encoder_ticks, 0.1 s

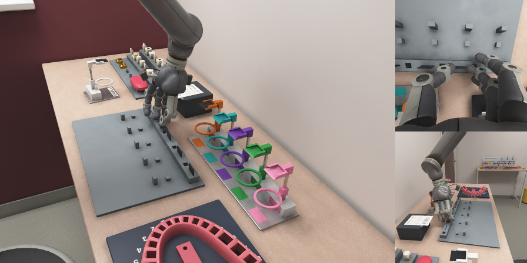R joints -36 63 1 75 -14 66 -106, 522 357 916, -24 -10 -96, -51 86 4, 25, tips 0 -25 177, 30 39 178, 0 23 179, -30 38 178. Torso joints 926. Base. Camera 722 -515 1463, -8 83 -56, 99 12 4
1642,2768,2054,2903,1885,2801,846,25,0,-25,177,30,39,178,0,23,179,-30,38,178,926,0,0,2048

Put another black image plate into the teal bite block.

1643,2768,2055,2903,1886,2801,846,10,0,-14,173,30,38,178,0,4,172,-30,38,178,926,0,0,2048
